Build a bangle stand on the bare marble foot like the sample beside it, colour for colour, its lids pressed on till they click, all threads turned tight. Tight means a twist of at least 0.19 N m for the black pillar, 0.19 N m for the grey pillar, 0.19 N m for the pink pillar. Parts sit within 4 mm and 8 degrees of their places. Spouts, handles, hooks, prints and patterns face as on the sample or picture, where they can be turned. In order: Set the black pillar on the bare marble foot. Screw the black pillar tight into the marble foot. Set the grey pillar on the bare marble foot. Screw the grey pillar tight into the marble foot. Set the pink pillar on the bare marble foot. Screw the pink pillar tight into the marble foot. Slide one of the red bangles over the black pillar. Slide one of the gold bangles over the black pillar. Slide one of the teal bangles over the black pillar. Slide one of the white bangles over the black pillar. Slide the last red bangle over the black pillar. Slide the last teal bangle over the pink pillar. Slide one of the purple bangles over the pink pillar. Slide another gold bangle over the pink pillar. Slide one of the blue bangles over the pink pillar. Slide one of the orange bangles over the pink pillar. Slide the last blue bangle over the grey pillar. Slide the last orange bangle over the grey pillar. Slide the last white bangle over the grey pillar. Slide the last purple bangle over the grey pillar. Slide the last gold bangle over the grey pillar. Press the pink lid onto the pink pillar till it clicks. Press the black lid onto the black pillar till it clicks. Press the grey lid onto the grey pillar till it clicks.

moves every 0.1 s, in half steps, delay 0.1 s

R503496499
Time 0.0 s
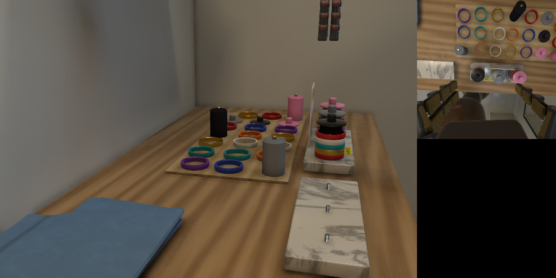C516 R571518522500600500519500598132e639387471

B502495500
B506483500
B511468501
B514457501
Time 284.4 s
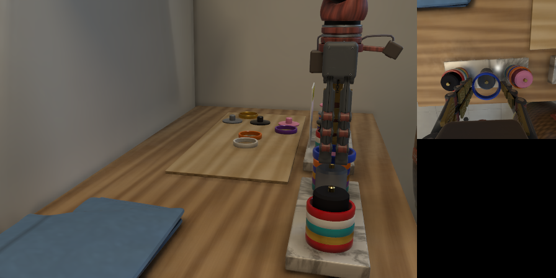C516 R552558429501600500528500596071e609404456

R501540503
R500554500
R502564501
R502566501
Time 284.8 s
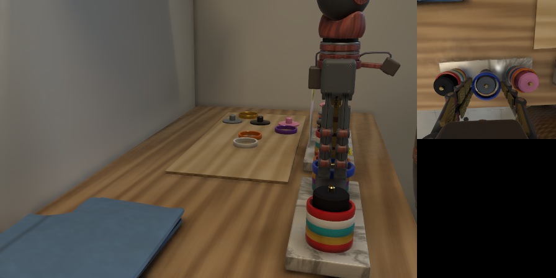C516 R552567430501600500528499596071e604409454

R503558503
R501544503
R504530501
R504520501
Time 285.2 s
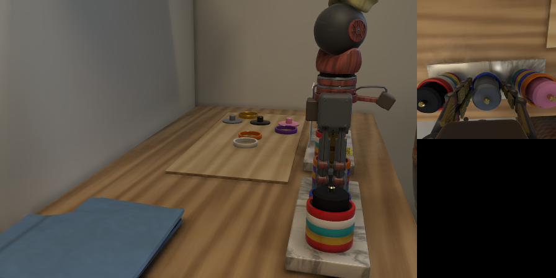C516 R552580430501600500528500596071e597417451

R502512501
R502510501
R502506501
hold
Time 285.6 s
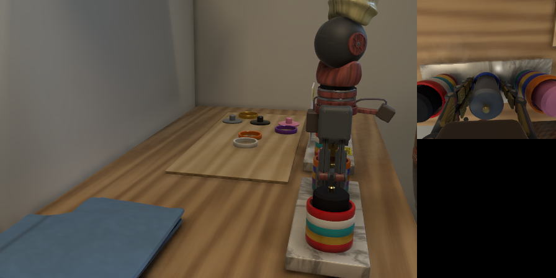C516 R552584430501600500528500596071e594420450

hold
R503498503500500500513
hold
hold
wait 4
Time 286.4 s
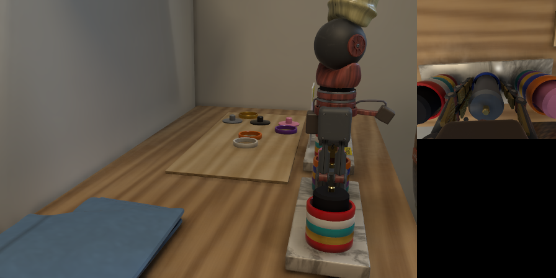C516 R552584430501600500528500596071e594421450

hold
hold
hold
R502490501
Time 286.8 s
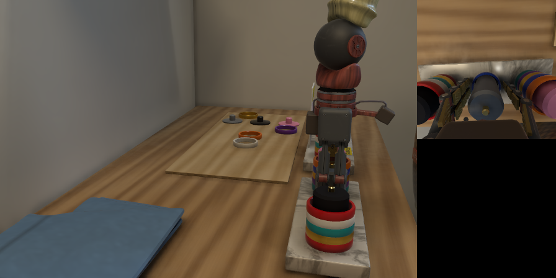C516 R552585430501600500528500596084e594421450

R502476501
R502454501
R502426501
R504410501
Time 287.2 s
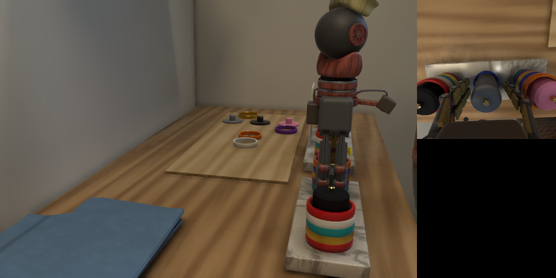C516 R552578430501600500528500596084e597418451

R504410501
R502422507
R497440518500504500500
R494460543500510500500
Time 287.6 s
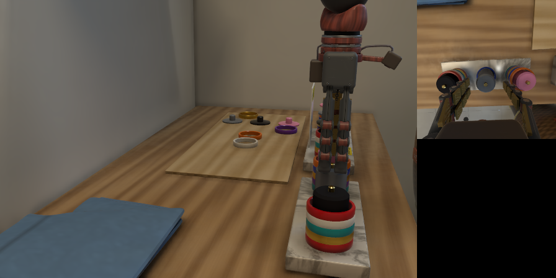C516 R552561430500600500529500596084e607406456

R489474577501516498500
R486484606501520498500
R484492623500522500500
R485498627502522501500
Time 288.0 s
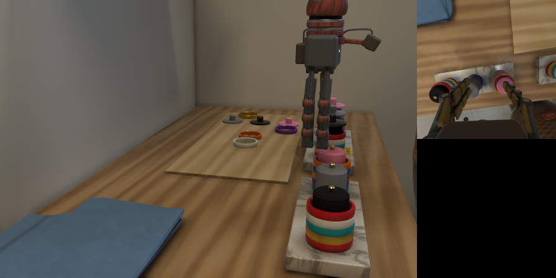C516 R549556448501600499540501592084e609402464

R485500627502522501500
R485504627502522501500
R483510626502522501500
R483516626502522501500
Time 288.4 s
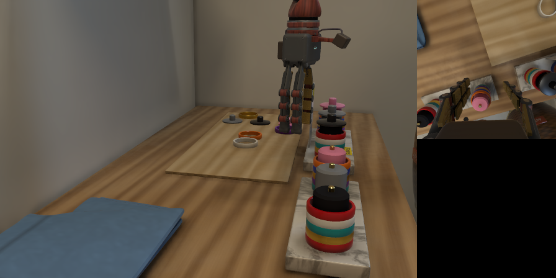C516 R545557475500600498555501584084e607402477

R483522626504522501500
R483528626504522500500
R483528626503520499500
R483530625502520501500
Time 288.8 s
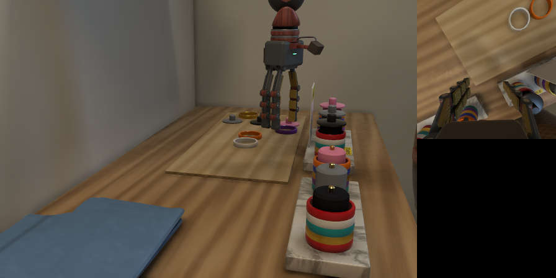C516 R541563505501600498569500573084e600408494

R483530625504522501500
R483530625504522501500
R482530624502522501500
R483530625502522501500
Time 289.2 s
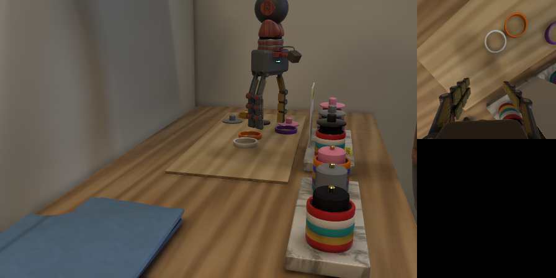C516 R537569528501600498578501562084e596414505

R483530625504522501500
R482530622504522501500
R483528616502522501500
R486526602502522501500
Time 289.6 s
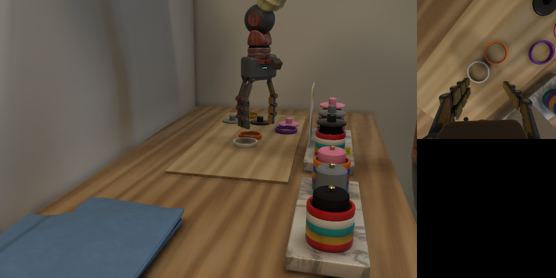C516 R534576554501600498588500548084e591423520

R489520584504520501500
R491514561504518501500
R494508538502514501500
R496502520502508501500
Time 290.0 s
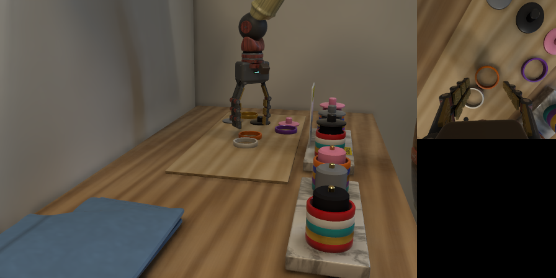C516 R531581571500600499594500535084e589432531

hold
hold
hold
hold
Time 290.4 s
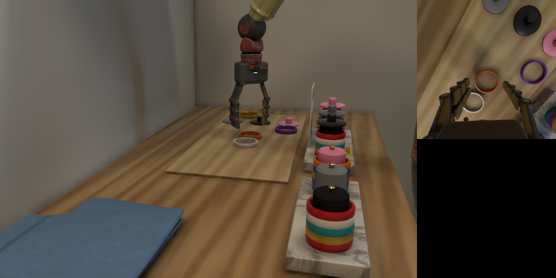C516 R531581573500600499594500533084e589433532

hold
hold
R501496496
hold
R501496496
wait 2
R501506498
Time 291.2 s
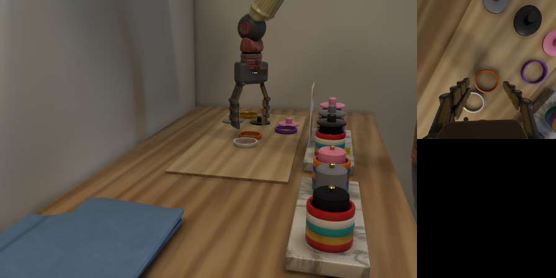C516 R531581572500600499594500533084e589433532

R501516498
R503526497
R503532497
R505526498
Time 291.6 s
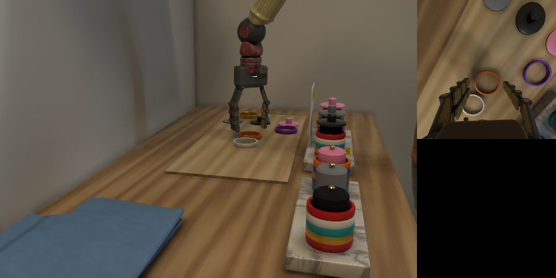C516 R531585573500600499594500533084e588436533

R503514499
hold
hold
R501496498
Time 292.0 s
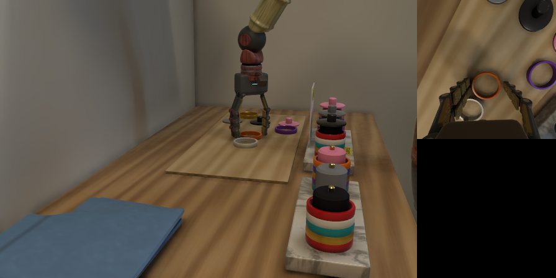C516 R531589572500600499594500533084e586439534

hold
R501496498500500500480
hold
hold
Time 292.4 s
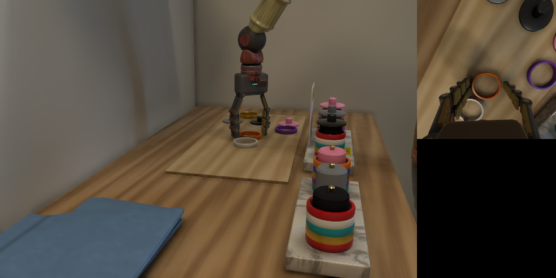C516 R531589572500600499594500533084e586439534

hold
hold
hold
hold
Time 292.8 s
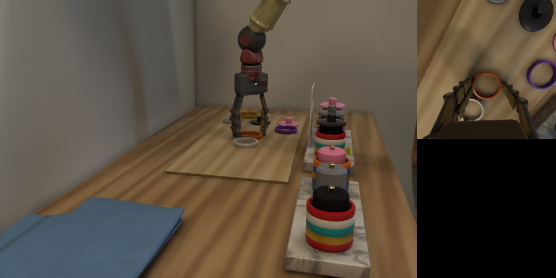C516 R531589572500600499594500533072e586439534

hold
hold
hold
hold
R503484499
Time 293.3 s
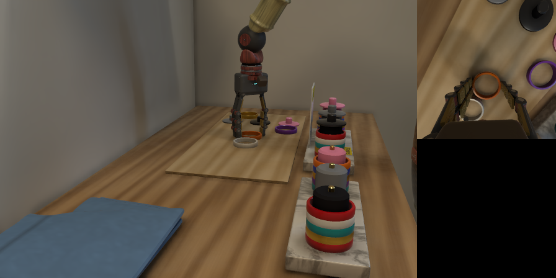C516 R531589572500600499594500533071e586439534

R501468496
R504454484500496500500
R507450466500492500500
R511452433500488500500
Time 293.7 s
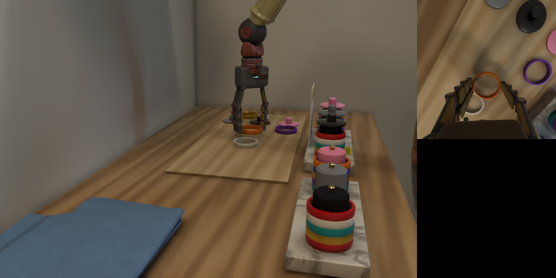C516 R531583571500600499594500535071e588435532

R515454403500482500500
R519460385501480498500
R520464379498478499500
R520466377498478499500
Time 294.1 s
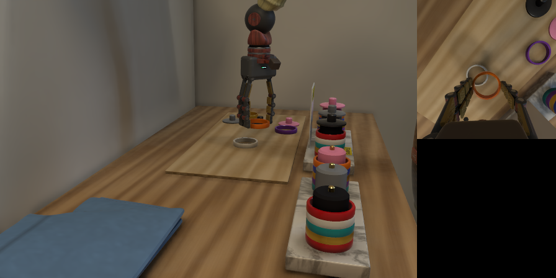C516 R534574550500600501588500547071e592423520

R520466377498478499500
R518464376498478499500
R519466374496480499500
R520466377498480499500
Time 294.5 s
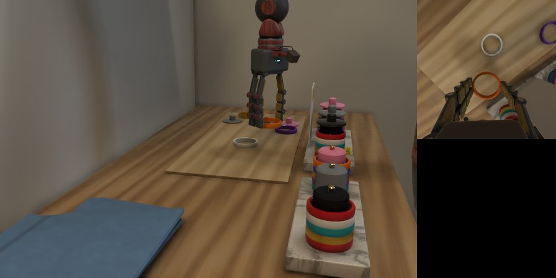C516 R538567524500600501579500561071e596413505

R520466377498478499500
R520464377498478499500
R520466377496478499500
R520468379496478499500
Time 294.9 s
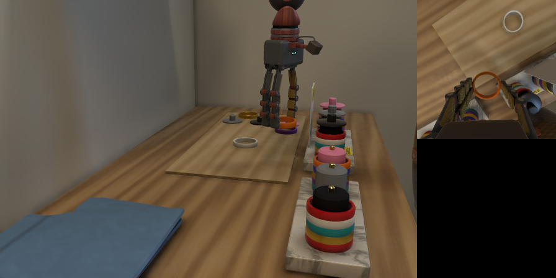C516 R542560497500600501569499573071e602406490

R518474376496478499500
R518478376498478499500
R521484375498478499500
R519490374496478499500
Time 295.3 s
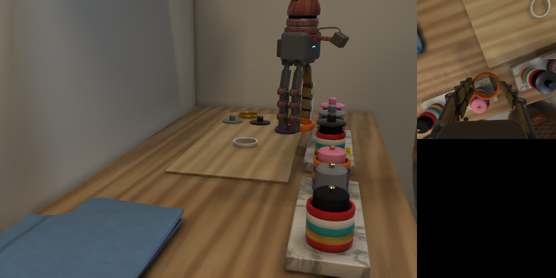C516 R546556471500600501556499583071e608402477

R519496374496478499500
R519500381496478500500
R519502387496478500500
R516506405498480499500
